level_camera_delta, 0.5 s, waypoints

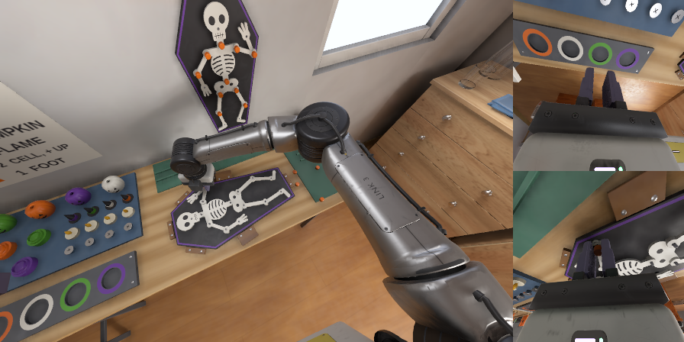R -180 538 249, -1 100 0, 100 1 -1, 13. L -519 401 -34, 0 100 0, 91 0 41, 18. Camera 580, 0 87 49, 100 0 0

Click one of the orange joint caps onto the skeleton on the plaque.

R501500500500500500515 L501500500
